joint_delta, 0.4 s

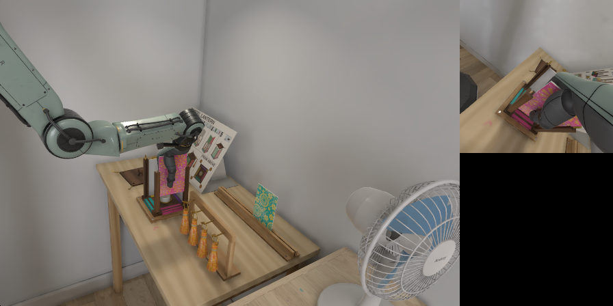R joints -50 23 71 29 -92 -86, 346 455 135, 10 -10 -99, -73 67 -14, 0, tips 20 46 148, 27 65 150, 5 65 149, -16 63 145. Torso joints 839. Base. Camera 672 -430 660, -12 91 -39, 98 18 10

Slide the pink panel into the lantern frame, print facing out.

R501508401502583453500t501506498i500495498m500499499r500499499
